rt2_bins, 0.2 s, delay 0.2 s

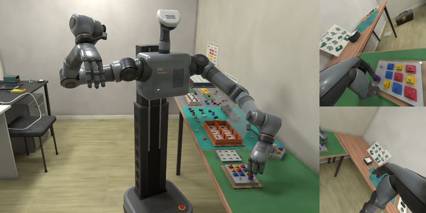R 350 -461 435, 0 0 -100, 100 0 0, 96, tips 17 -13 122, 29 106 123, 6 107 125, -18 107 121. L 664 106 53, 0 8 -100, -41 91 7, 10, tips 17 -25 124, 25 -59 121, 6 -44 75, -13 -40 66. Base. Camera 1219 -656 644, -83 45 -34, 47 88 2

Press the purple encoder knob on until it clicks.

0 128 128 128 128 128 128 0 128 128 128 128 128 128 128 128 128 128 128 128 128 129 142 128 128 128 204 128 128 128 129 125 129 128 128 128 128 128 128 128 128 128
